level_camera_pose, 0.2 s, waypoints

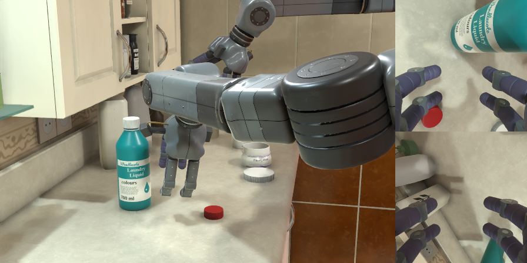R 10 241 1348, -52 83 22, 60 53 -60, 67, tips 22 -43 176, 22 43 176, -22 43 176, -22 -43 176. L -57 370 1068, -21 84 50, -8 -52 85, 59, tips 22 39 176, 22 -39 176, -22 -39 176, -22 39 176. Camera 1340, 0 24 97, 100 1 0
R503560587448583522560553440067t500500500i500500500m500500500r500500500 L486593517479584550492448585059t500500500i500500500m500500500r500500500

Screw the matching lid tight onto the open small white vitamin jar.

R510562597441577524569564465067 L489592517482588543468453582060t500501500
